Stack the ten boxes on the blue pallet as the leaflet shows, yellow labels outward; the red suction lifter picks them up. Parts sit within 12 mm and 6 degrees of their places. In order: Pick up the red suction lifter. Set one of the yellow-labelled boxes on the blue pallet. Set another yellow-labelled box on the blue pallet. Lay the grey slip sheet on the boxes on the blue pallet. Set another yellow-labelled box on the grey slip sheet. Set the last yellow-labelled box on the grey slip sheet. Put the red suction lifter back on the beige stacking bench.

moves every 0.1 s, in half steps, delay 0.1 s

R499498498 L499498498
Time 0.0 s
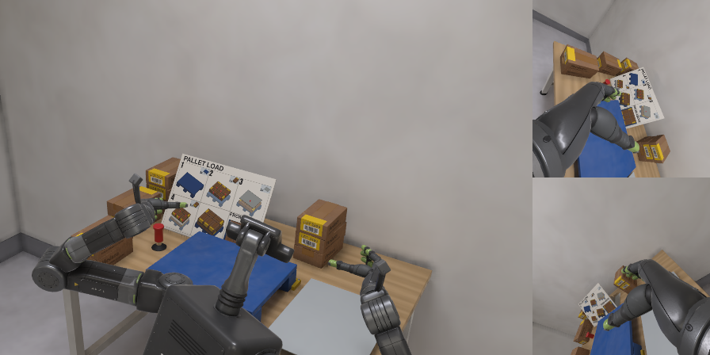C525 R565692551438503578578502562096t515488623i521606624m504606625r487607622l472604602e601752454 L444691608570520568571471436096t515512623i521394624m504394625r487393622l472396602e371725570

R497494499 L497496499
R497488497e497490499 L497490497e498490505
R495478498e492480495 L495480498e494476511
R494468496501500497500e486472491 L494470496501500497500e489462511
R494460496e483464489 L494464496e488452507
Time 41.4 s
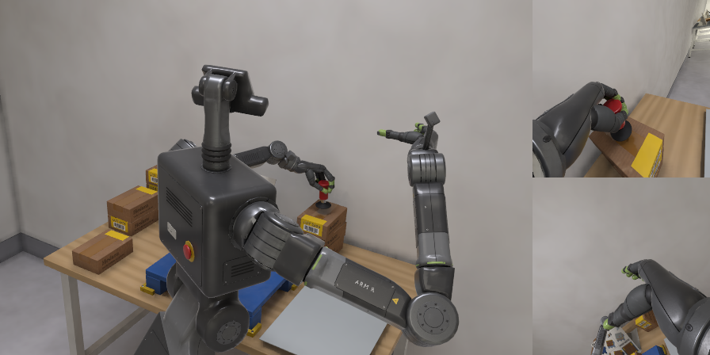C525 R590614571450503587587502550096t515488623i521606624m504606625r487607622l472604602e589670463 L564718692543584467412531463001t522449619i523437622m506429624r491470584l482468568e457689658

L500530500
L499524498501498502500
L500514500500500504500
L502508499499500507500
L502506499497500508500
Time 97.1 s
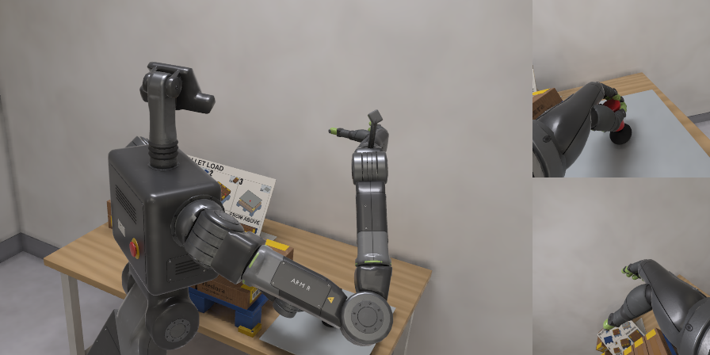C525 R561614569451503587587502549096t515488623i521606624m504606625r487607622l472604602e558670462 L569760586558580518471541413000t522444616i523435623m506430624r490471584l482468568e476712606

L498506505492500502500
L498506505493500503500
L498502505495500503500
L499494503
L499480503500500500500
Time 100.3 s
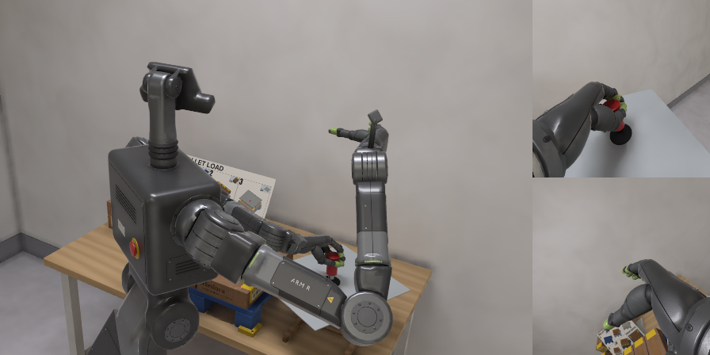C525 R561614569451503587587502549096t515488623i521606624m504606625r487607622l472604602e558670462 L563724587558580485430540441000t522443616i523435623m506430624r490471583l482468568e465697642

L482484508500540500500
L482484508500538500500e472454553
L482484508500538500500e474450549
L485484509500540500500e476448544
L485484509500538500500e479448541
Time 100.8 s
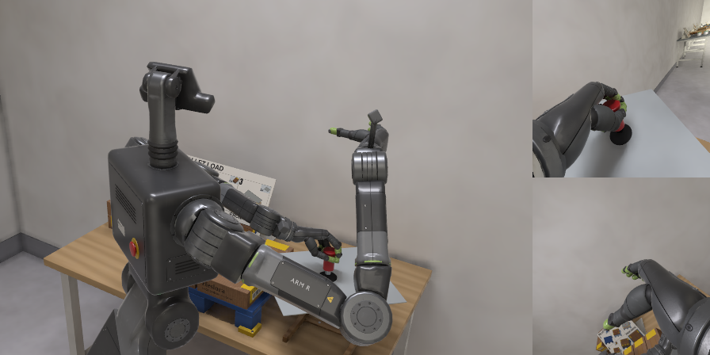C525 R561614569451503587587502549096t515488623i521606624m504606625r487607622l472604602e558670462 L559721587549580467414540468000t522443616i523435623m506430624r490471583l482468568e458687654

L487486510499532498500e486452531
L488490508499524498500
L493494503500514500500
L495496503500506500500
hold
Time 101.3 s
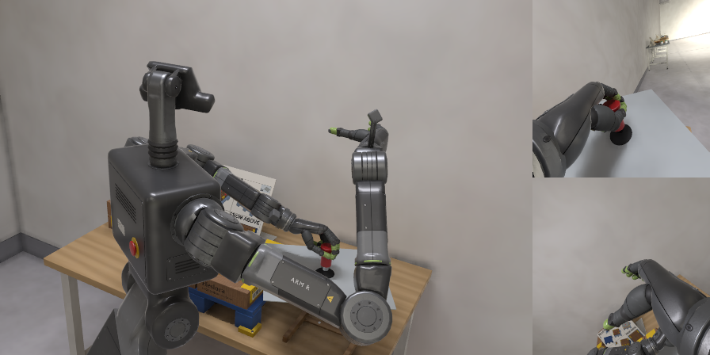C525 R561614570451503587587502549096t515488623i521606624m504606625r487607622l472604602e558670462 L556719589541580457409540487000t522443616i523435623m506430624r490472583l482468568e455679658

hold
hold
B499502500
B495509500
B490518500
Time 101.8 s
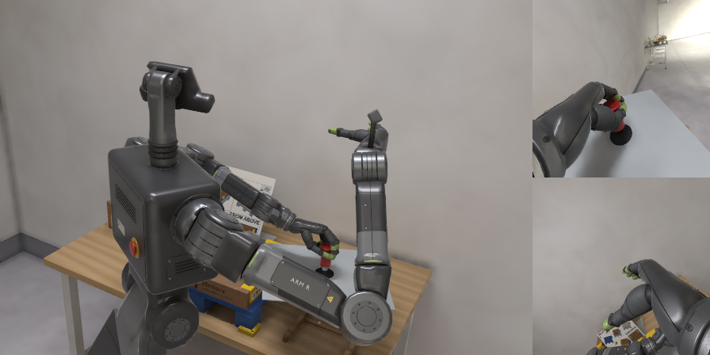C525 R561614569451502587587502549096t515488623i521606624m504606625r487607622l472604602e556670463 L556719589541580457409540488000t522443616i523435623m506430624r490472583l482468568e454679659

B484527500
B479536500
B475543499
B472549499
L500498500 B469554500
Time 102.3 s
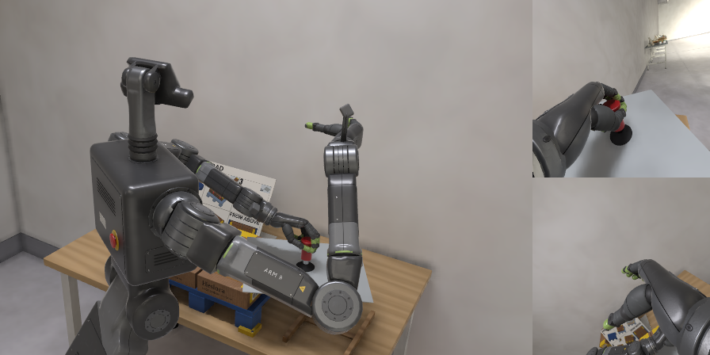C525 R542613580451503587587502549096t515488623i521606624m504606625r487607622l472604602e536670474 L537718599541580456409540488000t522443616i523435623m506430624r490472583l482468568e433679671

B468556500
B467557499
B466559499
B467557500
B470553500
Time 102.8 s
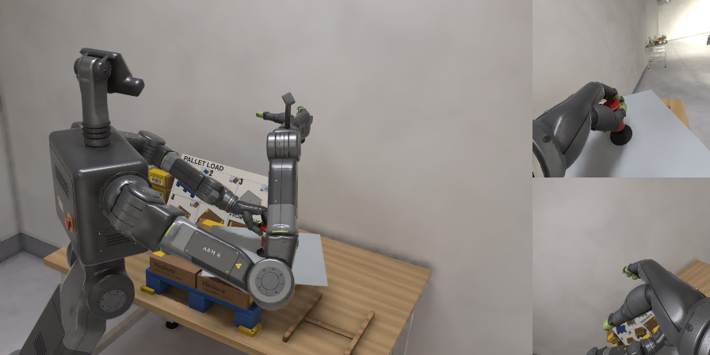C525 R512614597452503587588502548096t515488623i521606624m504606625r487607622l472604602e505670491 L506718616541580456409540488000t522443616i523435623m506430624r490472583l482468568e403679688

B473548500
B476542499
B480535499
B484527500
B490517500
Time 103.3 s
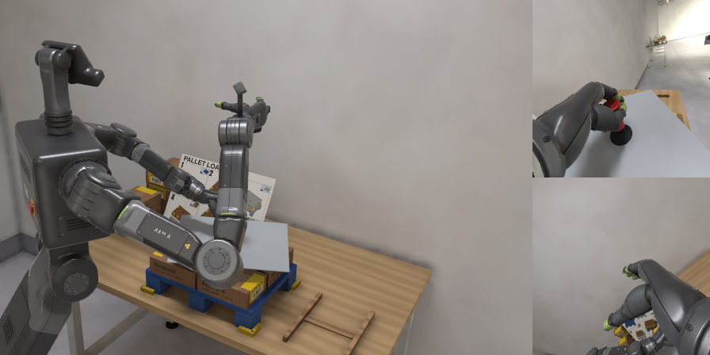C525 R488613610452503588588502548096t515488623i521606624m504606625r487607622l472604602e483670503 L483718630541580456409540488000t522443616i523435623m506430624r490472583l482468568e382679700

B496508500
hold
hold
hold
hold
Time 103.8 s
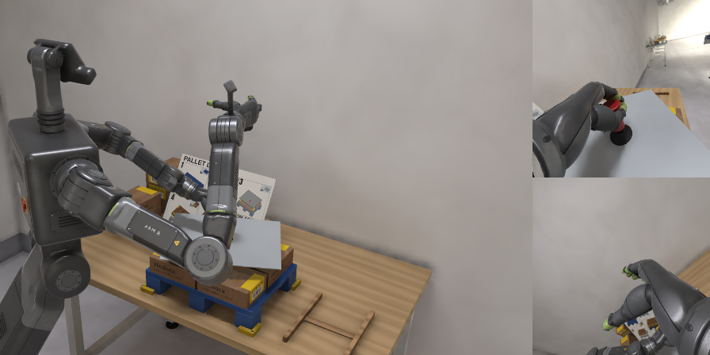C525 R486614611452503588588502548096t515488623i521606624m504606625r487607622l472604602e481670504 L481719631541580456409540488000t522443616i523435623m506430624r490472583l482468568e380679701

hold
hold
hold
hold
hold
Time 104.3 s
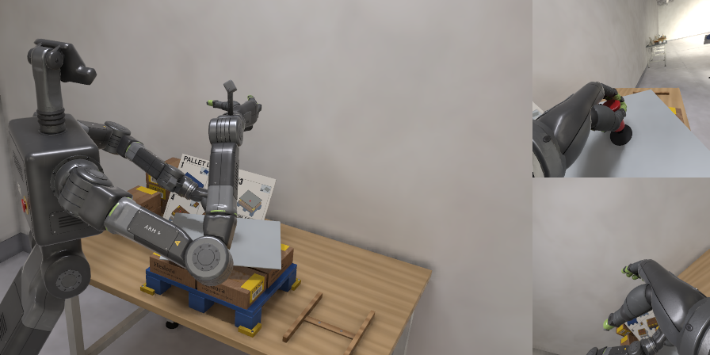C525 R485614612452503588588502548096t515488623i521606624m504606625r487607622l472604602e481670504 L480718631541580456409540488000t522443616i523435623m506430624r490472583l482468568e380679701

hold
L494498501500508500500
L491500504500516500500
L490502507500524500500
L488506508500530500500
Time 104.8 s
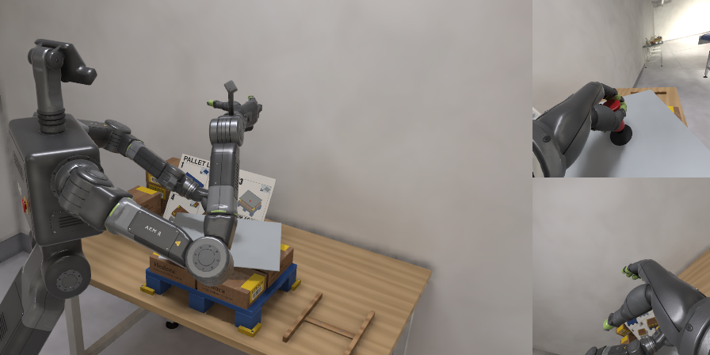C525 R485614612452503588588502548096t515488623i521606624m504606625r487607622l472604602e481670504 L479719631538580453408540495000t522443616i523435623m506430624r490472583l482468568e380675703

L489504510499532498500
L489504510499532498500
L488504508500532500500
L488504508500530500500
L491504509500526500500
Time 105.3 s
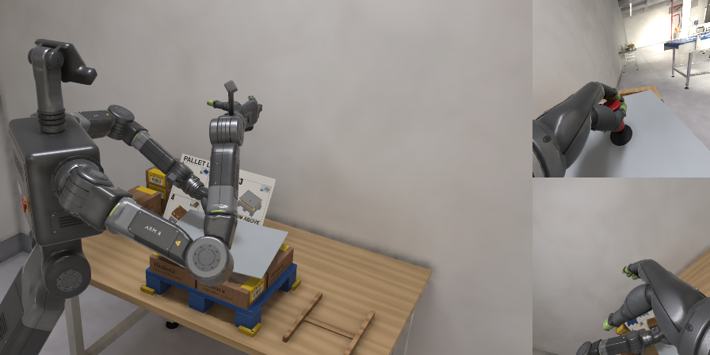C525 R485614612452503588588502548096t515488623i521606624m504606625r487607622l472604602e481670504 L476721633524580445411541520000t522443615i523435623m506430624r490472583l482468568e385661704

L492502506500520500500
L495500503500512500500
hold
hold
hold
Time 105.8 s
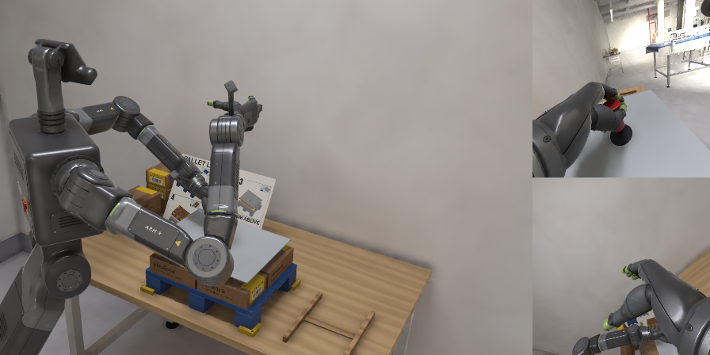C525 R485614612452503588588502548096t515488623i521606624m504606625r487607622l472604602e481670504 L475722634517579442414541530000t522443615i523435623m506430624r490472583l482468568e388657703

L496518502503502496500
L497536504501504493500
L497538504
L497524504500502496500
L498518501
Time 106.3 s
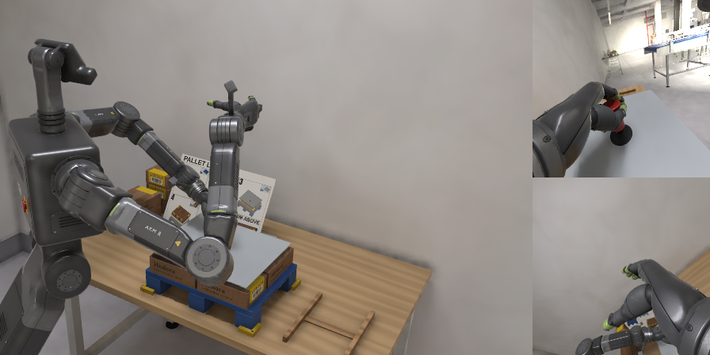C525 R485614612452503588588502548096t515488623i521606624m504606625r487607622l472604602e481670504 L475728634518579442416543532000t522443615i523435623m506430624r490472583l482468568e387664703

L497518499
L497512499500500500500
L498508501501500502500
L502506499502500510500
L507502497507500519500
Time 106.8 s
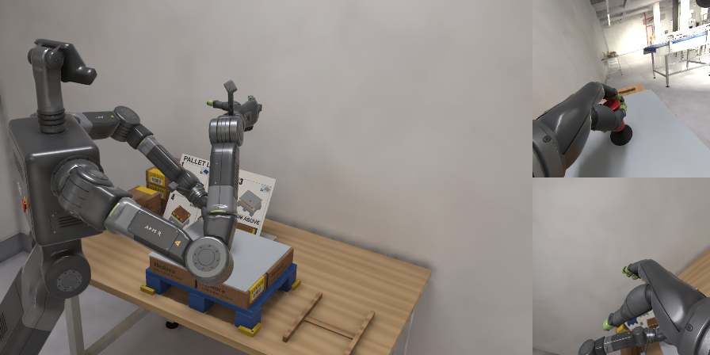C525 R485613612452503588588502548096t515488623i521606624m504606625r487607622l472604602e481670504 L475731634518579442416543533000t522443615i523435623m506430624r490472583l482468568e389664702

L513500494508500527500
L516500492510500531500
L514500493512500530500
L511500495510498526500
L508502498508498523500
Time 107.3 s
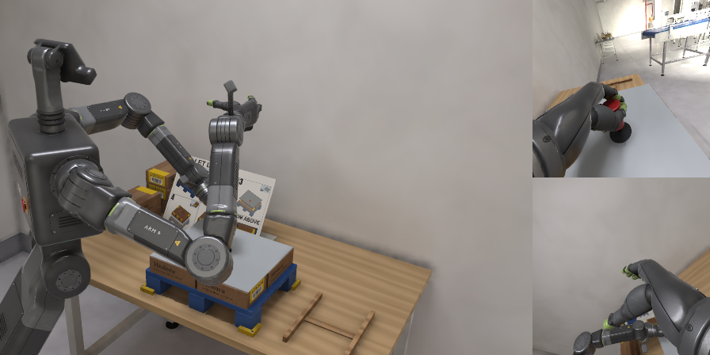C525 R485614612452503588588502548096t515488623i521606624m504606625r487607622l472604602e481670504 L478729633502585447409524535000t522443616i523435623m506429624r490472583l482468568e402648695

L504504500506500517500
hold
L496506502501500506500
hold
hold
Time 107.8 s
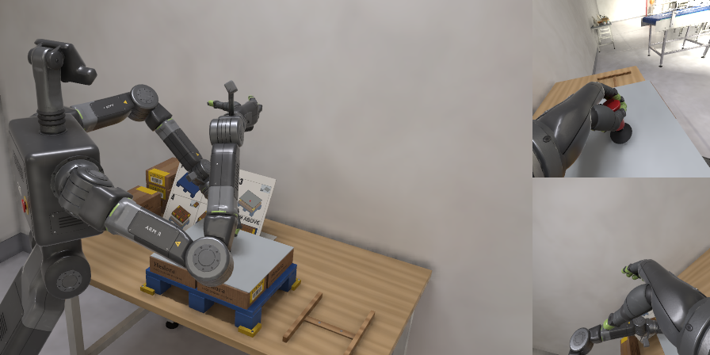C525 R485614611452503588588502548096t515488623i521606624m504606625r487607622l472604602e481670504 L480729633494586449408515535000t522443615i523435623m506429624r490472583l482468568e406643691

hold
L494480501
L494450501
L498416501
L498402501
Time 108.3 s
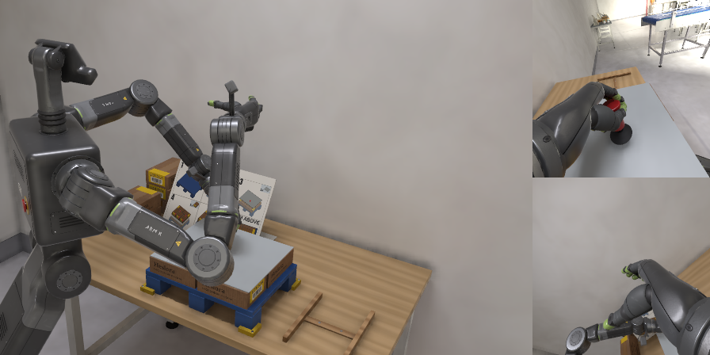C525 R486614612452503588588502548096t515488623i521606624m504606625r487607622l472604602e481670504 L479721633494586450407514535000t522443615i523435623m506429624r490472583l482468568e405635691

L497396499
L497394499
L497396499
L500398500e473432486
L500398500e470442492
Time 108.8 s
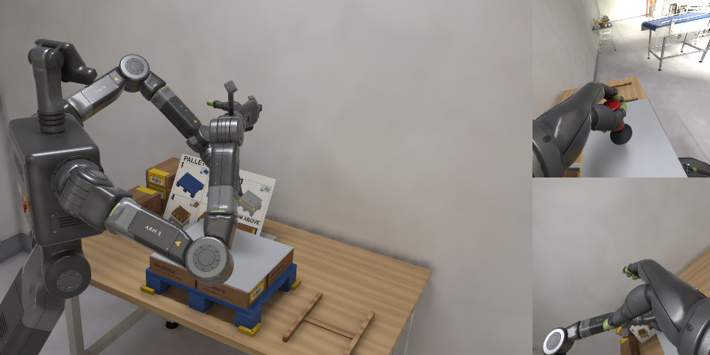C525 R485614611452503588588502548096t515488623i521606624m504606625r487607622l472604602e481670504 L480695632494586450407514535000t522443615i523435623m506430624r490472583l482468568e400614687

L498398501e470448492
L498412501e473456490
L497434499e480472494
L497462499
hold
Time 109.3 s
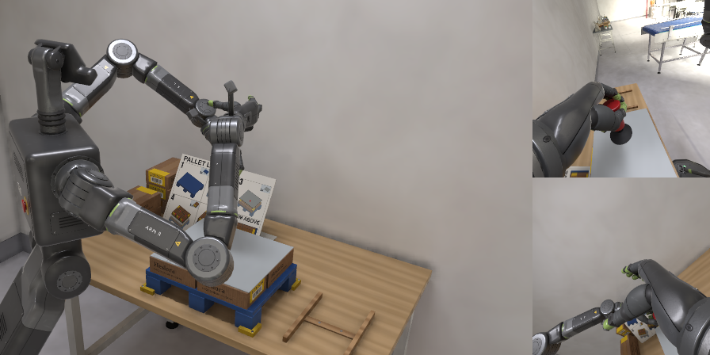C525 R485614611452503588588502548096t515488623i521606624m504606625r487607622l472604602e481670504 L480677632493586450407513535000t522443615i523435623m506430624r490472583l482468568e394605685

hold
hold
hold
L508488498496498491500
L521478497491496482500
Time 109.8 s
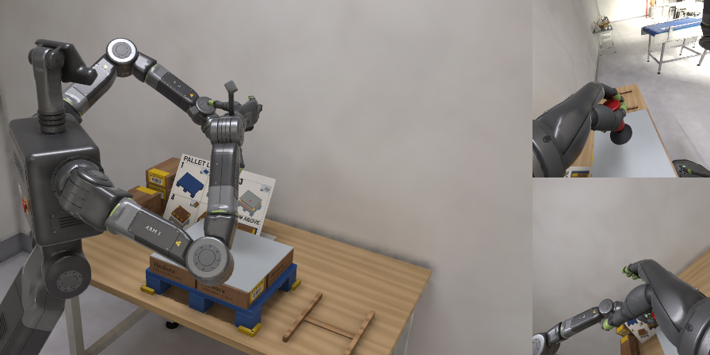C525 R485614612452503588588502548096t515488623i521606624m504606625r487607622l472604602e481670504 L481676632495586449408515535000t522443615i523435623m506430624r490472583l482468568e394606686

L535468499486492476500
L544462504484490470500
L548460513483484468500
L549460524485480467500
L547462538486476469500
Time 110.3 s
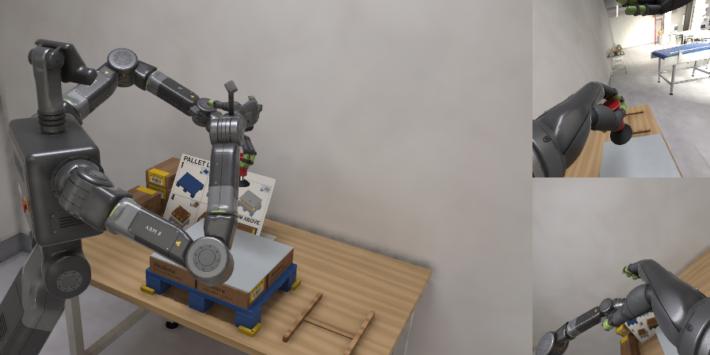C525 R485614612452503588588502548096t515488623i521606624m504606625r487607622l472604602e481670504 L493667634522577440412541522000t522443615i523435623m506430624r490472583l482468568e392618694

L544466550487474473500
L542470566489470476500
L537476580491466480500
L531486594491464486500
L522494603491466491500
